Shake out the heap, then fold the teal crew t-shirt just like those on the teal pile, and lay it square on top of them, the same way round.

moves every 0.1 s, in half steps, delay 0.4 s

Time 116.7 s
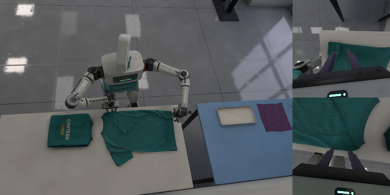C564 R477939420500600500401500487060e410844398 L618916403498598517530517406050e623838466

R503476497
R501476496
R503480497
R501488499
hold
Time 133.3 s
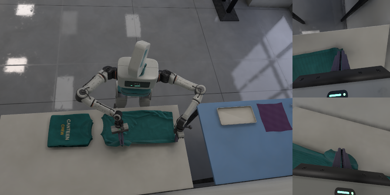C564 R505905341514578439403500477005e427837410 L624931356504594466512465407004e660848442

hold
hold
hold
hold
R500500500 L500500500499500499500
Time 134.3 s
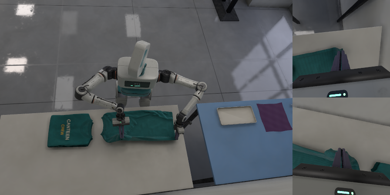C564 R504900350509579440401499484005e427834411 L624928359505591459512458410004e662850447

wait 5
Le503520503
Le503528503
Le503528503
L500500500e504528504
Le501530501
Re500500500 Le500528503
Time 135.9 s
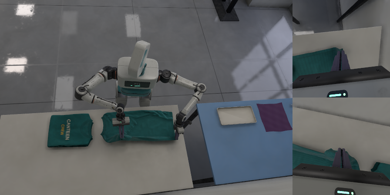C564 R504900350509579440401500484005e427834411 L624928359505591459512458410004e663860449

Le496532502
Le496530502
Le496528502
Le494530500
Le492538500
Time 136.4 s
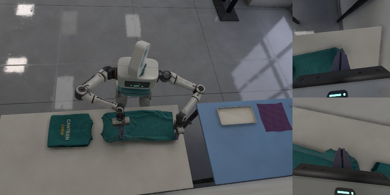C564 R504900350509579440401500484005e427834411 L624928359505591459512458410004e662868449

Le490538499
Le487540499
Le484546499
Le480552498
Le477554496
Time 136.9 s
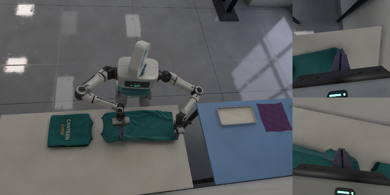C564 R504900350509579440401500484005e427834411 L624928359505591459512458410004e661877450

Le471558496
Le466558493
Le461558492
R500506521504504501500 L500502503496498499500e475544507
R497516548510508501500 L499506510489498498500
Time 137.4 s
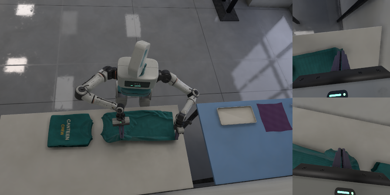C564 R504900350509579440401500484005e427834411 L624928359505591459512458410004e655891449

R496518564513510501500 L499506516484500497500
R496520567516510501500e504490501 L498504517484500497500
R495520565516510501500 L498504514484500497500
R495520565516512501500 L498506514484500497500
R496520567516512501500 L498506517484500497500
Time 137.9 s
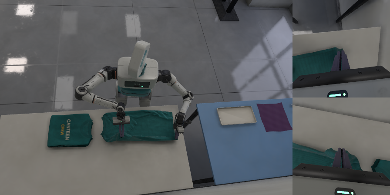C564 R504902357507582443401500488005e427833411 L624929361506588454512453412004e651901454

R496522567516510501500 L498506517486500498500
R496522564516510501500 L498506514484500499500
R496526558514510502500e511496494 L498506514483500498500
R497530551513510501500 L499508513487500496500
R498536544508508500500 L501512511491500498500
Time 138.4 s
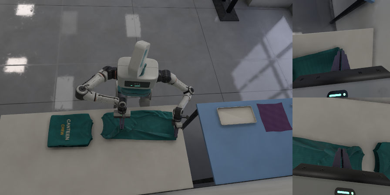C564 R503908375501589455400500498005e429832411 L623931365509580441511440421004e653901468

R498542538508508500500 L499514510493500499500
R499546534508508500500 L499514510493500499500
R499548531507506498500 L499514507493500499500
R499546531506506500500 L499516507493500499500e493504529
R499546531506508500500 L499516510493500499500
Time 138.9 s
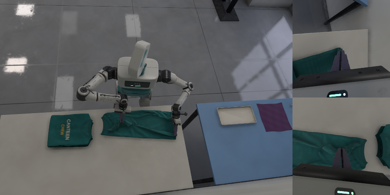C564 R502916390498594465400500507005e431835408 L623933369510572432509431428004e652903479

R500546530507508498500 L500514508493500499500
R499548531507506498500 L499514507493500499500e459538536
R499546531506506500500 L498514509493500499500e420572544
R498532523504504501500 L500510508e427560534
R499512510503502500500 L502506504
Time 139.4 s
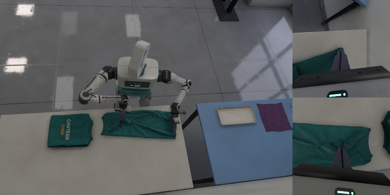C564 R502929398496596471401500514005e434842405 L622937371510567427509426433004e649905487

hold
hold
hold
hold
hold
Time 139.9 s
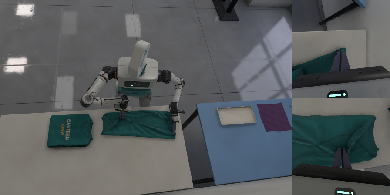C564 R501937404495597475402500518005e436847403 L622940373510564424508423436004e637915493

R500482482497498500500
R500462465494494500500e492468512
R499454459493492502500
R502454459493492502500
R502456459494494500500
R502456459494494500500
R501456460493494502500
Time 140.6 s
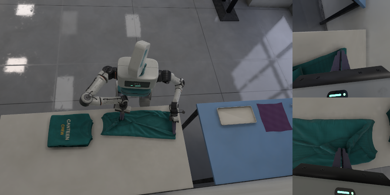C564 R501932399496596472401500515005e434842405 L622940373511564424508424436004e637916493

R502456459492492500500
R501458457492492500500
R500462455492494500500
R502468450489494501500e496484507
R503472446486492501500e496486507
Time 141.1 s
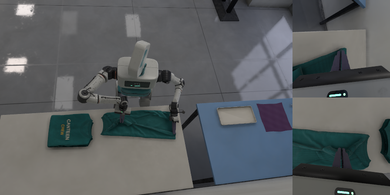C564 R502920388497594466400500508005e431836408 L622940373511564424508423436004e637916493

R503478443484490499500e495494506
R503480443483490498500
R501480442482492500500
R503482440483492501500
R504482442484490499500
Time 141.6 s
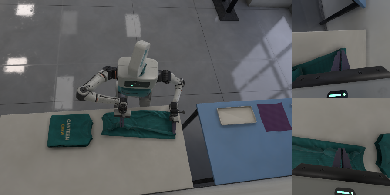C564 R503910374500590456400500501005e429833410 L622940373511564424508424436004e637916493

R503482443483490498500
R502486450482492500500
R502492462484494499500
R502504483489500501500e500504497
R499514501492506500500e508502494
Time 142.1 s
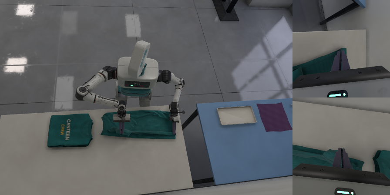C564 R503905358505582443400500492005e428834411 L622940373511564424508424436004e637915493

R498522517493510499500e511506491
R496530529496512499500
R495536536499512499500
R495538541500510500500
R495540544500510500500
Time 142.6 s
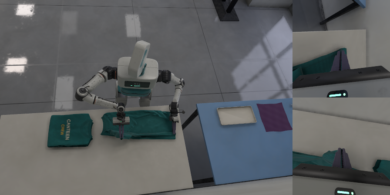C564 R504906352505575434400499491005e429836409 L622940373511564424508424436004e637916493

R495542544501512501500
R497542543501512501500e529520480
R496540540500510500500e526520483
R496542537500510500500e526528483
R496542534500510500500e526530483
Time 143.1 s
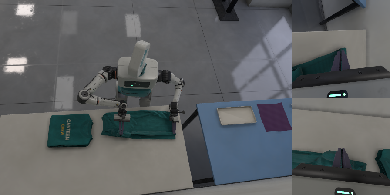C564 R502916363499574433400500502005e433842405 L622940373511564424508424436004e637916493

R497542530500508500500
R499540528501508501500
R496542529501510501500
R497538524500508500500
R499524516500504500500
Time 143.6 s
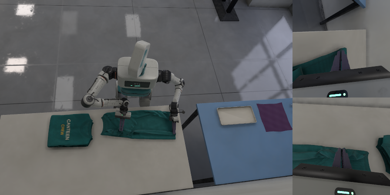C564 R501928373492574433401500512005e440849401 L622940373511564424508424436004e637915493

hold
hold
hold
hold
hold
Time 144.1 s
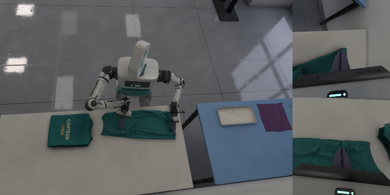C564 R501936379488574434402500518005e445857399 L622940373511564424508424436004e637916493

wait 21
R502478480500496500500e488476505
R502456462500492500500e474454511
R502450453501490499500e466450517
R505450453501488499500
R505448453499488499500
R505450453499490499500
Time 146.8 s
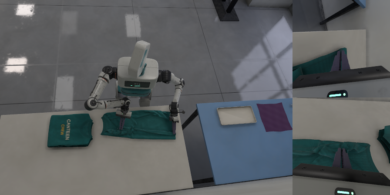C564 R501932375490574434401499515005e442851400 L622940373511564424508424436004e637916493

R503454452500490500500
R504460447500488500500
R504472442500486500500e481482515
R505482435500484500500e484488512
R506490430497482500500e488498508
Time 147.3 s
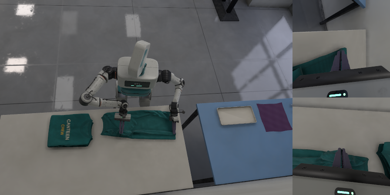C564 R502918362497575433400500504005e433842405 L622940373511564424508423436004e637915493

R505496429497482500500e490504505
R503498428500482500500e493508502
R506498427500482500500e499506499
R506502430499480499500e504506496
R505510437500482500500
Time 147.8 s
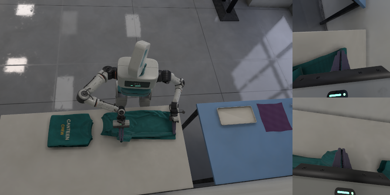C564 R504913344507574433401500489005e430840408 L622940373511564424508424436004e637916493

R503518443500484500500
R503528449500486500500
R503538455501488501500
R504544460501490501500
R502546462500490500500
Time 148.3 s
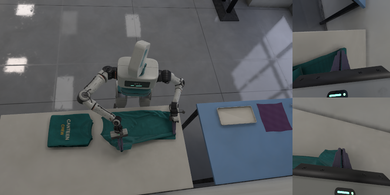C564 R505915327518575436404500474005e431841407 L622940373511564424508423436004e637915493

R501544460500490500500
R502544459501488501500
R502542462501488501500
R502524477e518516492
R498506493e510498495
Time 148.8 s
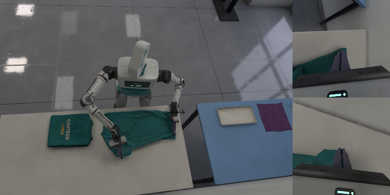C564 R506927313525576440407500462005e437851402 L622940373511564424508423436004e637915493

R499498499
hold
hold
hold
hold
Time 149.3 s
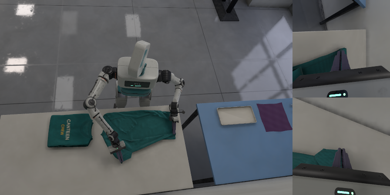C564 R507933308528576442410500457005e441854400 L622940373510564424508424436004e637916493

R499496501
R497484516499504499500
R496472531496508499500
R496466540496508499500
R495466541497508500500
R495466541497508500500
R496466540496510499500
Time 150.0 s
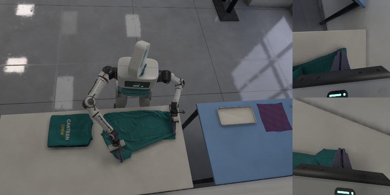C564 R506929312526575440408500460005e438851401 L622940373510564424508423436004e637916493

R495468541496510499500
R494470543496508499500e482480514
R494474546499508499500
R494478548499510499500
R494480551500512500500
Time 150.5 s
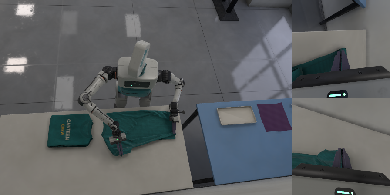C564 R505920323522572434405500468005e430847406 L622940373510564424508423436004e637916493

R493480553499512501500
R493480553497512500500
R493482553499510499500e491486510
R491486551499510499500
R491494551499512501500
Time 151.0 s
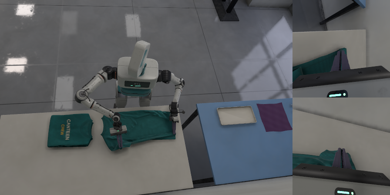C564 R503913337515571431402500478005e426843410 L622940373511564424508423436004e637915493

R493506553500512500500
R493516556500512500500
R493522556500512500500e515506489
R495528557501512501500
R493530556501512501500
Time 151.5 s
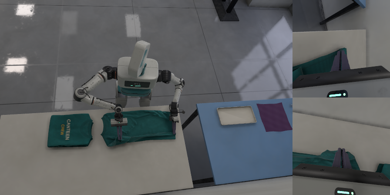C564 R500911352508569428401500489005e424842411 L622940373510564424508424436004e637916493

R494528551500512500500
R496518531
hold
hold
hold
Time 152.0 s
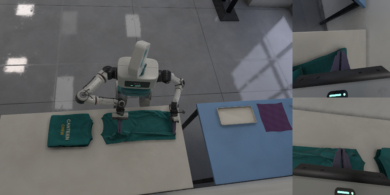C564 R498918367500569428400500500005e428846407 L622940373511564424508423436004e637916493

hold
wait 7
R499512513501502501500
R500524524501504501500
R501530528e518514486
R501528525500504500500
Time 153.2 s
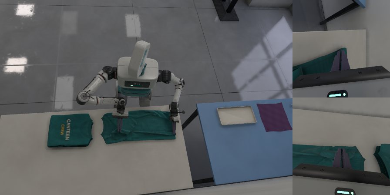C564 R498919368500569428400500501005e429846407 L622940373511564424508424436004e637916493

R501528525
R501530528
R501532528506502500500
R503534527508502500500
R504536525508500500500
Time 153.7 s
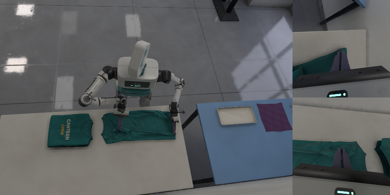C564 R499926375497570428400500504005e433851404 L622940373511564424508424436004e637916493

R504534525508500500500
R502520515506500500500e508506497
hold
hold
hold
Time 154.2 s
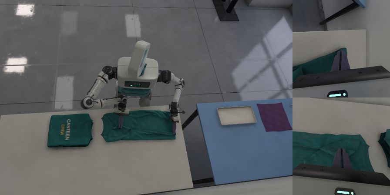C564 R499935382497574433400500505005e436859402 L622940373511564424508424436004e637916493

hold
hold
R500500500500500500510 L500500500499500501506
hold
hold
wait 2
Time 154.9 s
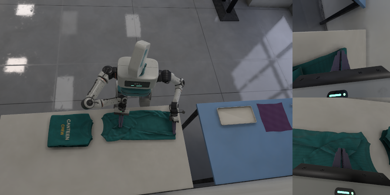C564 R499936383497575434400500504005e437858402 L622940373510564424508423436004e637915494

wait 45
R500500500500500500515 L500500500500500500509
hold
hold
hold
hold
hold
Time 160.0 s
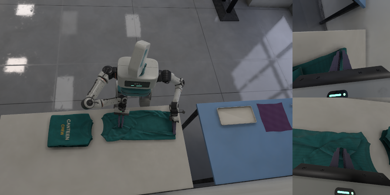C564 R499936383497575434400500504015e437858402 L622940373510564424509423437010e636915494

R499500501500500500510
R498500509506500500500 L499498510506500500500
R498498517511500499510 L497494524513500501505
R498498523514500499500 L497492533517500502500
R497498524514500499500 L496492534519500503509
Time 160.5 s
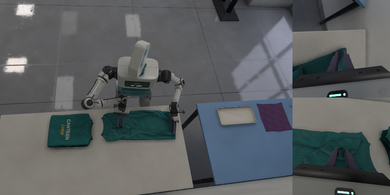C564 R499936383497575434400500504040e437858402 L622940373510564424509423437019e636915494

R497486516517498499500 L496484523521500503500
R499470501518496500500 L496472510526500504504e543480426
R501462493518494500500 L497464503530500505500e547472405
R503460494520492499500 L500462503531500504504
R501460496520492499500 L500458503531502504500e535456405
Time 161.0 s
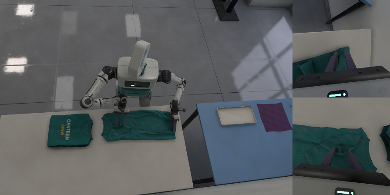C564 R499935388498583444400500504050e432855404 L621937380509575435510434425028e641912490

R500460494520492499500 L497458503531502504503e535442410
R501460493518492500500 L499460504531500504500e530436416
R500460494518492500500 L499460504531500504500e520442424
R500472497514494499500 L499468501521500503500e510460447
R501488499
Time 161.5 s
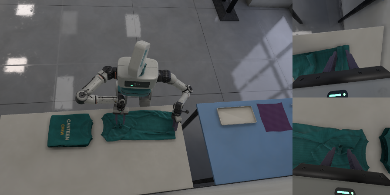C564 R499924387501592460400500497050e425845410 L621926381505591459512459410039e653901464

L500498500
hold
R500502500500500500496
R500512500506500503500
R500526500514498502492
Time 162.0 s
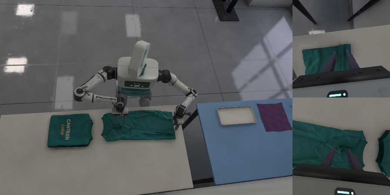C564 R499917386503595469400500492050e423841412 L621920382503597474513474404039e655892453

R499534499520496502500e507512493
R499536499520496502492e508512491
R501534499520498502500
R500534500520498502496
R500534500520496502500
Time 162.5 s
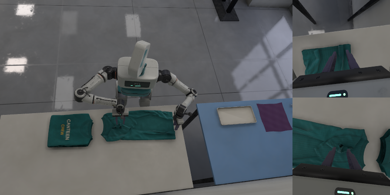C564 R499922386502598478400500491042e424843410 L621920382503596474512474404039e655893453

R500534497519496503500
R500532497513498504500
R500530500
R500528500
R500530500
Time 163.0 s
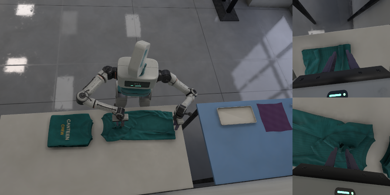C564 R499932385500600497401499488034e428849407 L621920382503596474512473404039e655892453

R500530500
R500528500500500500511
R500520500
hold
hold
